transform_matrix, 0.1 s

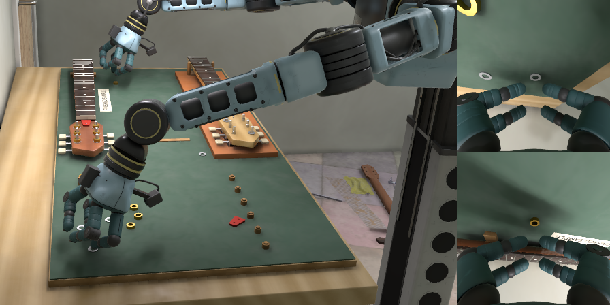R 694 -371 47, 49 20 -85, -38 93 0, 14, tips 19 -15 109, 19 15 109, -19 15 109, -19 -15 109. L 686 468 29, 48 19 -86, -37 93 0, 20, tips 19 18 109, 19 -18 109, -19 -18 109, -19 18 109. Base. Camera 580 1346 574, -12 -91 -40, -99 10 7
right matrix: -0.784 -0.375 0.495 0.694 -0.320 0.927 0.197 -0.371 -0.533 -0.004 -0.846 0.047; gripper: 0.014; thumb: 0.019 -0.015 0.109; index: 0.019 0.015 0.109; middle: -0.019 0.015 0.109; ring: -0.019 -0.015 0.109
left matrix: -0.797 -0.370 0.478 0.686 -0.317 0.929 0.191 0.468 -0.515 0.000 -0.857 0.029; gripper: 0.020; thumb: 0.019 0.018 0.109; index: 0.019 -0.018 0.109; middle: -0.019 -0.018 0.109; ring: -0.019 0.018 0.109
base: 0.000 0.000 0.000

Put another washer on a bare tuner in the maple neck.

left matrix: -0.795 -0.370 0.480 0.686 -0.317 0.929 0.192 0.468 -0.516 0.000 -0.856 0.019
